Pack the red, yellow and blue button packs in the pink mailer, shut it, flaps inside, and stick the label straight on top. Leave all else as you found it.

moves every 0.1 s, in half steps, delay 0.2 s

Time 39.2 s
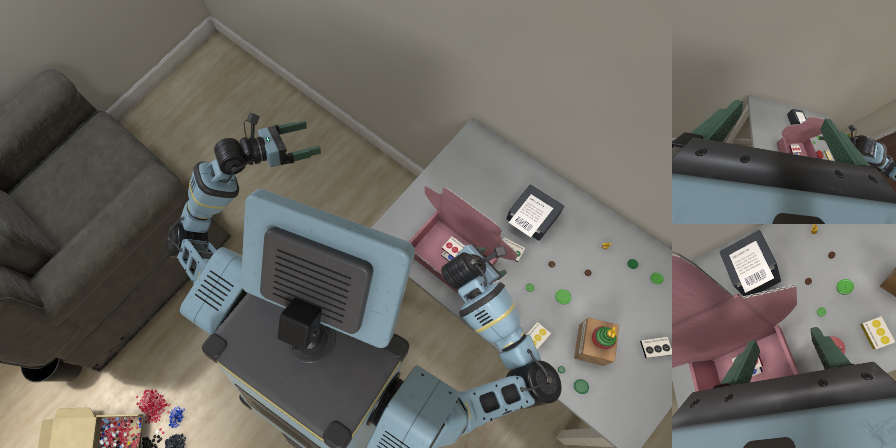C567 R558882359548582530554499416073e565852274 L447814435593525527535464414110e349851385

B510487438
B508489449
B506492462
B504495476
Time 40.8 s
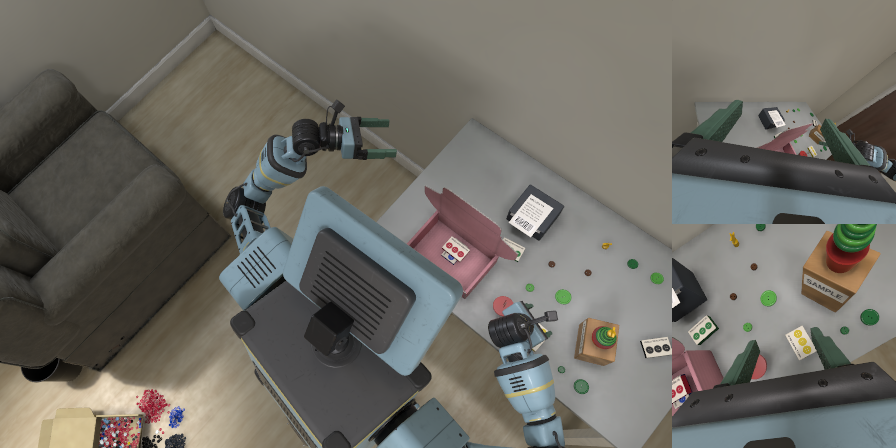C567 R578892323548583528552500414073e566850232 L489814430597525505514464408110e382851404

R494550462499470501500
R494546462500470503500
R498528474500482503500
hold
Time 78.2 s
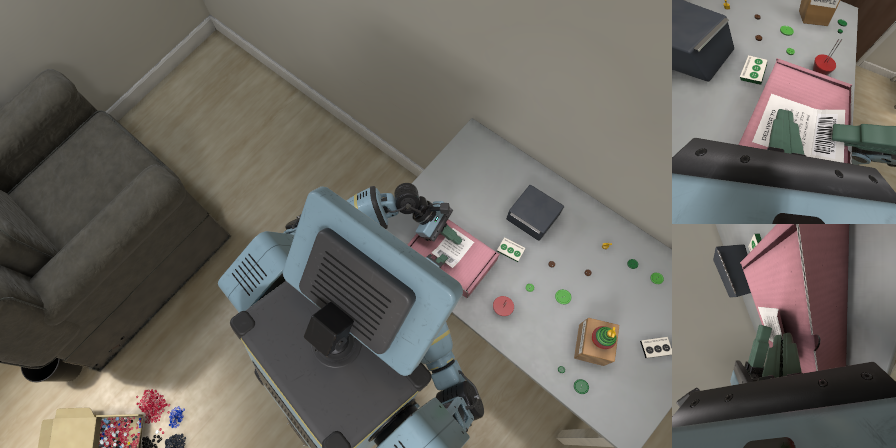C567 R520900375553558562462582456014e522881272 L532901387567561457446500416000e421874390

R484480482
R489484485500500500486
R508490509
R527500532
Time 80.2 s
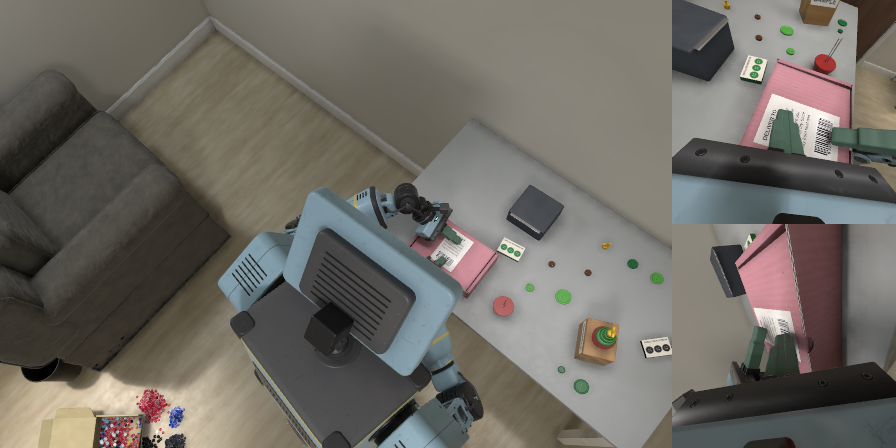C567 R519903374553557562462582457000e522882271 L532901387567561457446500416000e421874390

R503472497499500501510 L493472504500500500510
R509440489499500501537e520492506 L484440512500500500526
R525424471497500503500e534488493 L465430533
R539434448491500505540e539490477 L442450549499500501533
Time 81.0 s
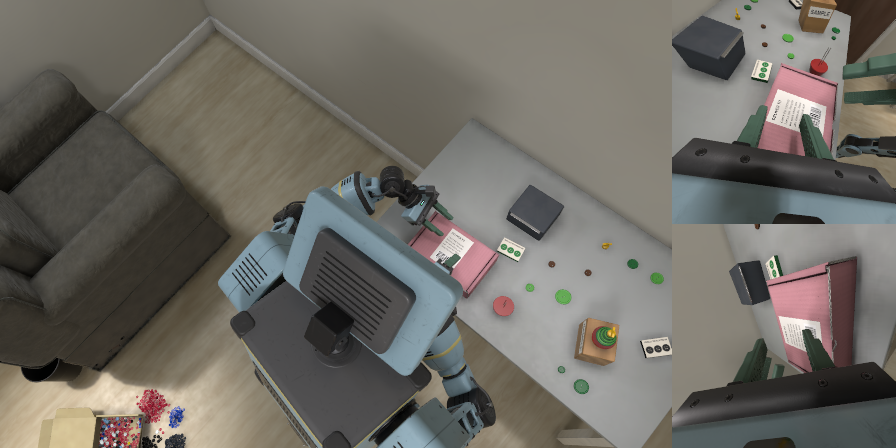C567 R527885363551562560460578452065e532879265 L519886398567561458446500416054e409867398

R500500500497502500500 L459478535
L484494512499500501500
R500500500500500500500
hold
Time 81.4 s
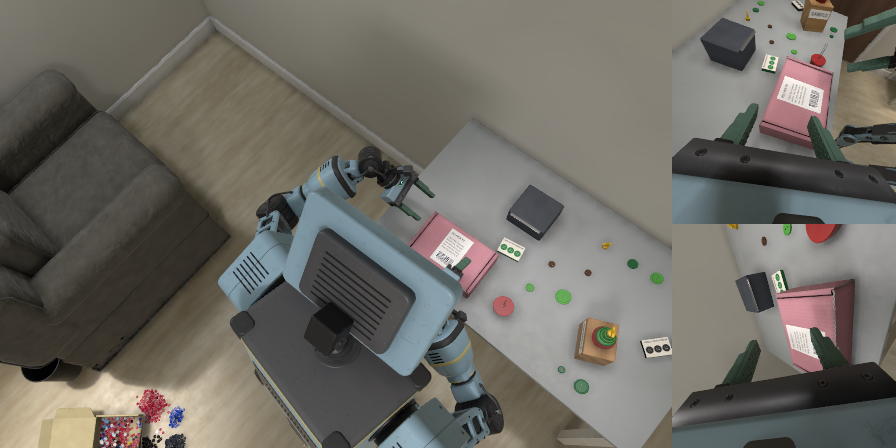C567 R530882360550564558458577451070e533878265 L508880408567561458446500416070e402864401

hold
hold
hold
hold
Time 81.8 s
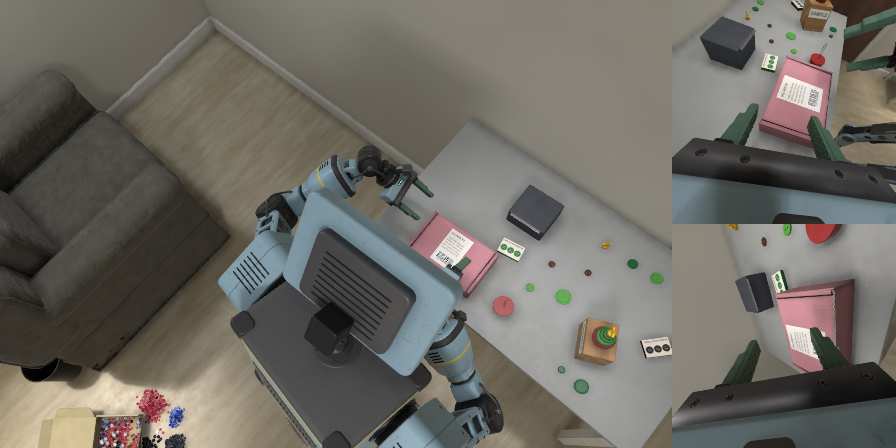C567 R530882360550564558458577451070e533878265 L508880408567561458447500416070e402863401

L501502499
hold
hold
hold
hold
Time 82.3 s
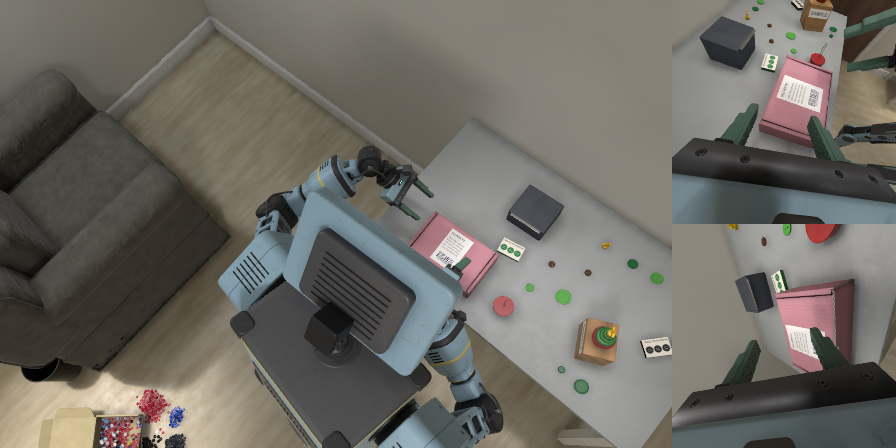C567 R530882360550564558458577451070e533878265 L508880407567561458447500415070e402864401

hold
hold
hold
hold
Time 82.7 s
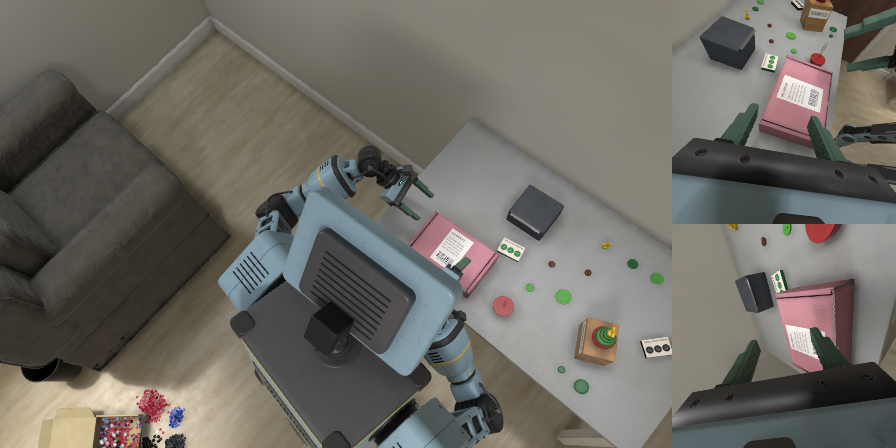C567 R530882360550564558458577451070e533878265 L508880407567561458447500415070e402864401

hold
hold
hold
hold
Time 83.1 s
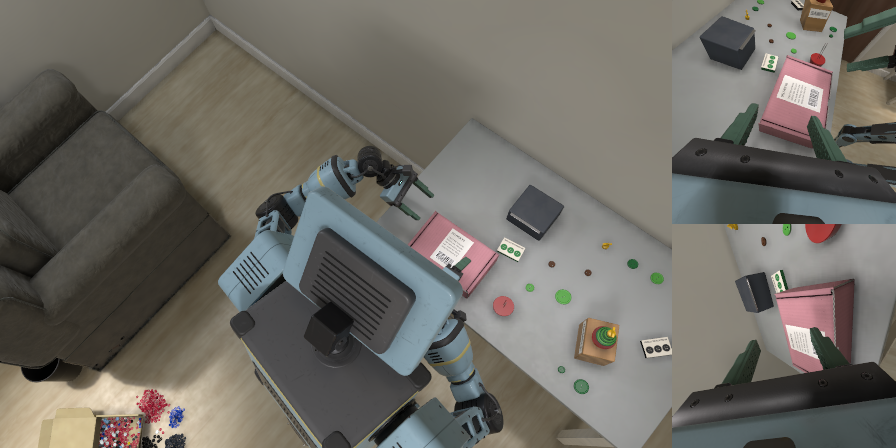C567 R530882360550564558458577451070e533878265 L508880407567561458447500415070e402864401

done
